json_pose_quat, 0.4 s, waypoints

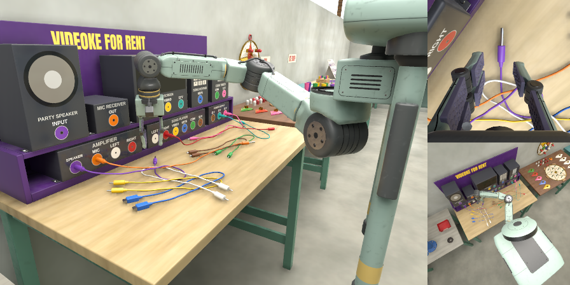R 770 58 86, 10 -11 -99, -76 -65 0, 38. Base. Camera 130 733 369, 49 -82 -31, -86 -52 1
{"arm": {"position": [0.770, 0.058, 0.086], "rotation": [0.030, 0.906, -0.416, 0.071], "gripper": 0.038}, "base": [0.000, 0.000, 0.000]}

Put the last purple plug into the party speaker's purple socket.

{"arm": {"position": [0.769, 0.054, 0.082], "rotation": [0.031, 0.905, -0.418, 0.073]}}
